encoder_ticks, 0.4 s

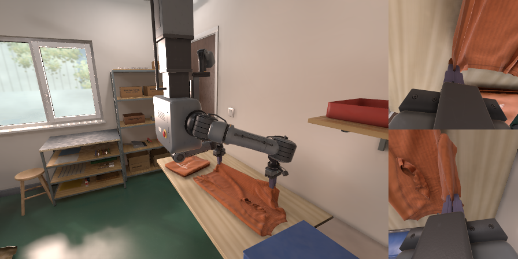R joints 71 40 -89 86 -75 -15 38, 514 -240 928, 5 1 -100, 99 11 5, 6. L joints 3 3 -2 101 12 -102 -92, 459 260 884, 5 0 -100, -99 -12 -5, 4. Torso joints 523. Base. Camera -357 -954 1587, 42 87 -27, 90 -44 -2
2860,2503,1035,3030,1190,1874,2479,6,2087,2077,2021,3202,2180,889,999,4,523,0,0,2048

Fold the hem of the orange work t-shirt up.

2813,2625,1026,3218,1323,1735,2491,0,1978,2092,1990,3304,2190,1029,1026,0,523,0,0,2048
